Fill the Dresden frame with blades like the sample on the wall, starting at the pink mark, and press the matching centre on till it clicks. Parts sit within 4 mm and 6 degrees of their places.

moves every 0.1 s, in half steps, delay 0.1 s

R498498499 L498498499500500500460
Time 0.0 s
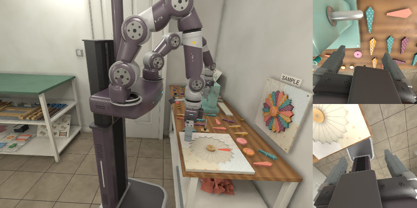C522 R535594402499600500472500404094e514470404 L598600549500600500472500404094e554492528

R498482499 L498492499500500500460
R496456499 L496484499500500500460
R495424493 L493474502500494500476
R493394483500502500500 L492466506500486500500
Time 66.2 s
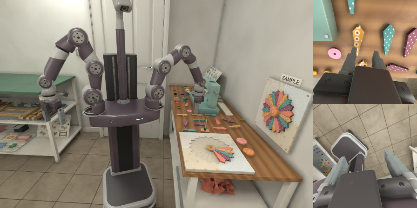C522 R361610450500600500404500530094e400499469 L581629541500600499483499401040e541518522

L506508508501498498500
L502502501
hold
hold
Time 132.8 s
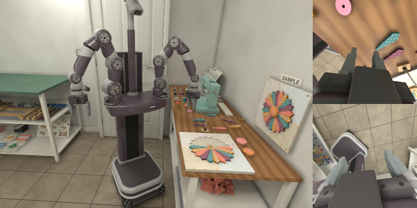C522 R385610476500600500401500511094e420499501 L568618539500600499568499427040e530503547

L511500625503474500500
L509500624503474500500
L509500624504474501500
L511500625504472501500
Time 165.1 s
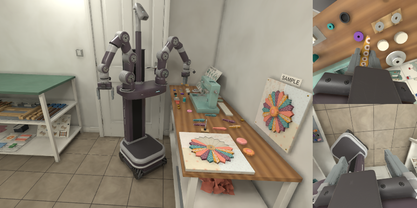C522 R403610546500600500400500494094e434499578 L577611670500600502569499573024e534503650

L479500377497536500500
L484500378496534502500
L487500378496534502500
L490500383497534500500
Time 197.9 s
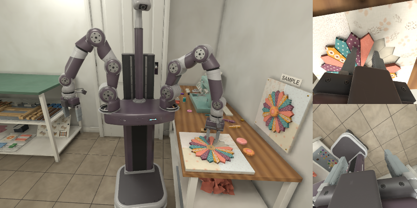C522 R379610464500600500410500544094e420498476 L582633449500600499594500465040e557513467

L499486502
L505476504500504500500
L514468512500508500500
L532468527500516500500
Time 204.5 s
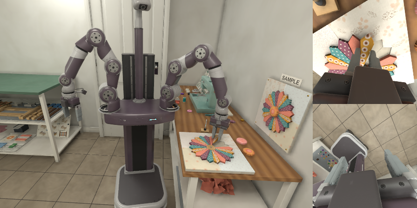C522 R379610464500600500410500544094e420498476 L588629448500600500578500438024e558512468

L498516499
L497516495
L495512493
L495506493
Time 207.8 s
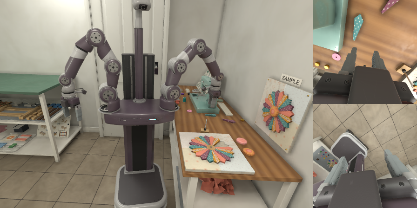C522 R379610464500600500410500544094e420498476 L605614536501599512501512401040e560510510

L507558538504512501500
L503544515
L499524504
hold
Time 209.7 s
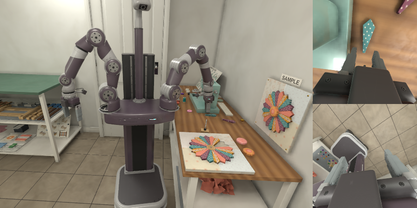C522 R379610464500600500410500544094e420498476 L603629544514599499493500400040e562516520

L498524499
L500528497
L500526497
L498522499
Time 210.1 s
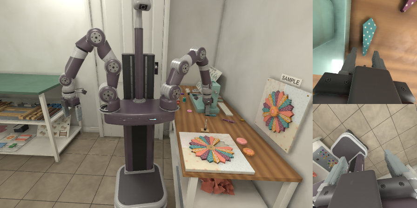C522 R379610464500600500410500544094e420498476 L603636543513599499493500400040e564519522

L500514500
L498506499
hold
L500500497
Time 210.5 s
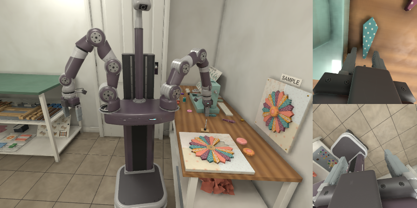C522 R379610464500600500410500544094e420498476 L603637544514599499493500400040e565521523

hold
L498498499500500500469
L498498499
hold
hold
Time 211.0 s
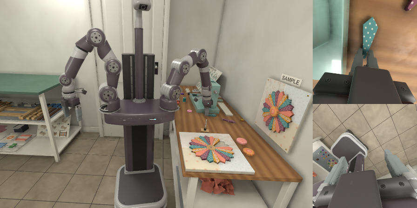C522 R379610464500600500410500544094e420498476 L603637544514599499493500400014e565521523

L500496497
L500486497501500498495
L500472497
L500458484500498500500
L502448467499494502500
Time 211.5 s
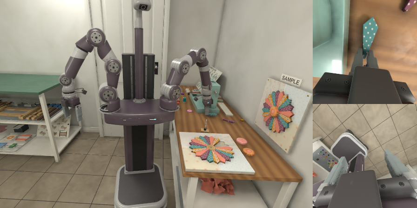C522 R379610464500600500410500544094e420498476 L603633543514599500494500400014e563517521

L504454440500488500500
L505466412500484500500
L506480389499482502500
L504494376497480500500
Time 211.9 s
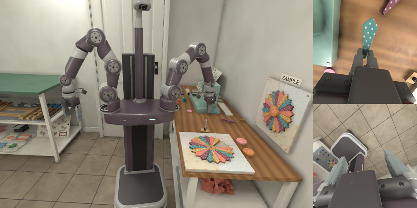C522 R379610464500600500410500544094e420498476 L604624528514599502503501400014e560510508

L499500370497478500500
L493500367497476500500
L487500368497478500500
L482500368497478500500
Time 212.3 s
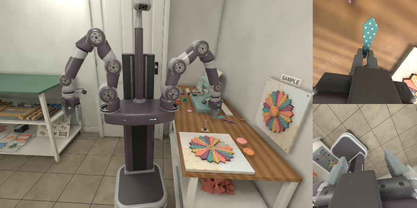C522 R379610464500600500410500544094e420498476 L603624500513599504521501402014e559508493

L478500370497478500500
L473500372498478499500
L468500372498476499500
L464502374497476500500
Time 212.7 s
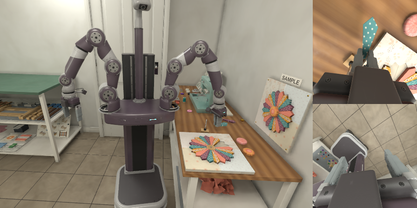C522 R379610464500600500410500544094e420498476 L597624468514599507539501408014e555508478

L461506377497478500500
L459512385497480500500
L465518406497484500500
L471520433497488500500
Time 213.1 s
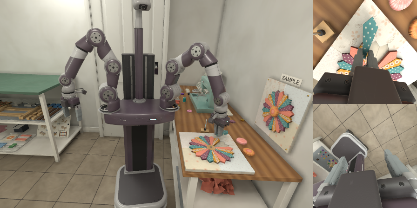C522 R379610464500600500410500544094e420498476 L590626446513599508552501414014e552512465

L483518462497492500500
L493514483
hold
L498502499
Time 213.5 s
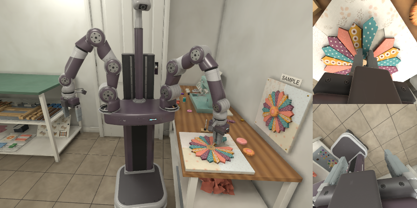C522 R379610464500600500410500544094e420498476 L586629439512599508556500417014e553514461

hold
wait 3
L502498501
hold
L500500503
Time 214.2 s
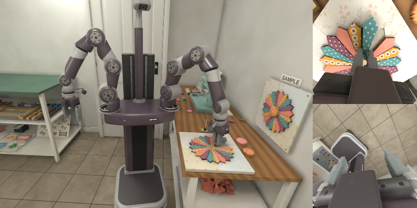C522 R379610464500600500410500544094e420498476 L586629438512599508556500417014e553514461

hold
hold
L500498500
L497502500
L493510499499502502500
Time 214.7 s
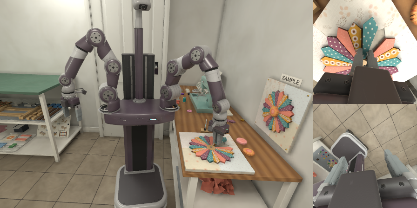C522 R379610464500600500410500544094e420498476 L586630439512599508556500417014e553515461

L491512498
L493508496
L491502495
L491500495
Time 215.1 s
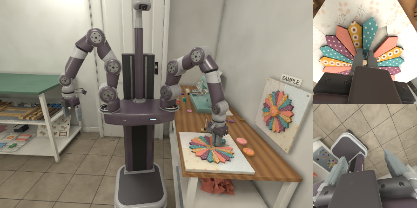C522 R379610464500600500410500544094e420498476 L585632438512599507555500416014e553516460

L495500496
L498500499
hold
hold
L500498500500500500526
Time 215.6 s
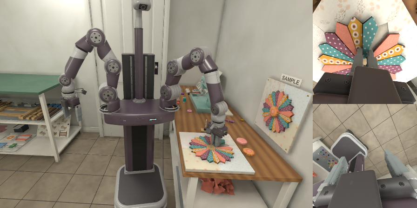C522 R379610464500600500410500544094e420498476 L584632437512599507555500416014e553516460

hold
hold
hold
L499496502
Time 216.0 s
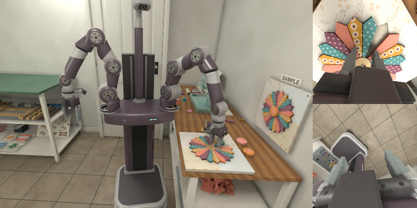C522 R379610464500600500410500544094e420498476 L584632437512599507555500416040e553516459

L499488502
L503478505500502500500
L510470516500506500500
L521470537500512503500
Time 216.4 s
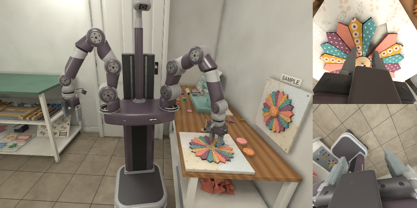C522 R379610464500600500410500544094e420498476 L584629438512599507554499416040e551513462

L537476558502520504500
L550484577502528504500
L559492591500534506500
L563498599502538507500
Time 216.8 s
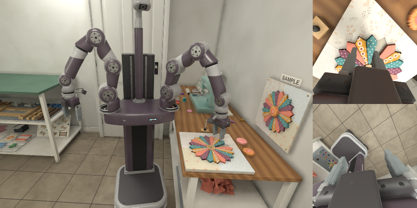C522 R379610464500600500410500544094e420498476 L593624452510599505538501408040e556510472

L564500600503538505500
L563500602502538504500
L563500602502538504500
L566498601502538504500
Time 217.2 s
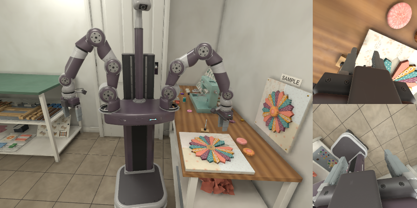C522 R379610464500600500410500544094e420498476 L610624477506600502506502400040e565512484

L566500601502538504500
L566500601502538504500
L566500601500536503500
L564502600500536503500
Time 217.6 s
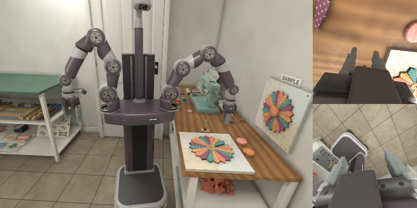C522 R379610464500600500410500544094e420498476 L622624496503600501481501402040e574517496

L561508598502536501500
L554514584502532501500
L543518566502526501500
L529520543500516500500
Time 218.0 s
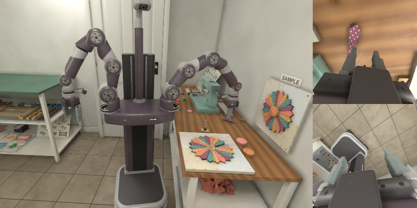C522 R379610464500600500410500544094e420498476 L636627518500600499455499411040e583527506

L513516522500508500500
L505510507
hold
hold
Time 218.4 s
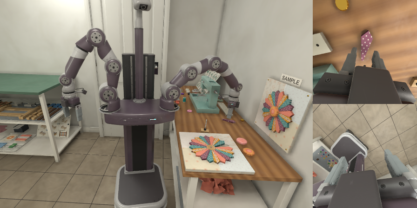C522 R379610464500600500410500544094e420498476 L638630521500600499452499413040e585530508

L498498499501500498500
hold
hold
hold
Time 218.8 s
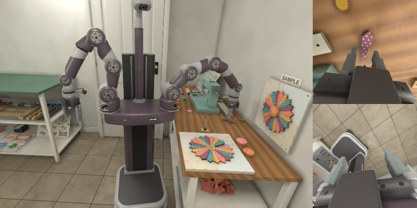C522 R379610464500600500410500544094e420498476 L638630521500600500452500413040e584530508

hold
L497498497
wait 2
L498496499
hold
L498500499
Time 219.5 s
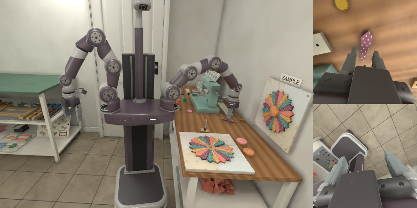C522 R379610464500600500410500544094e420498476 L638630521500600500452500413040e584530508

L500518497
L501534498502500501500
L500532500
L498520499
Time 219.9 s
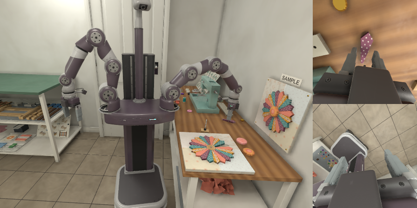C522 R379610464500600500410500544094e420498476 L638635521500600500452500412040e587534508

hold
L498500499
hold
hold
